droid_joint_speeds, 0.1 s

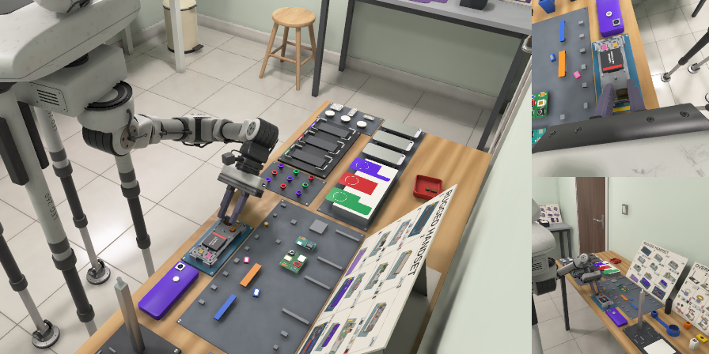R joints -86 60 76 130 67 94 52, 551 -3 43, -11 -70 -71, -99 16 0, 24. Torso joints 492. Base. Camera 918 -726 870, -26 71 -65, 93 37 3

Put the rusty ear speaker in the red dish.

[-0.01, -0.02, 0.03, 0.01, 0.03, -0.01, 0.01, 0.78, 0.000, 0.000, 0.000, 0.00]
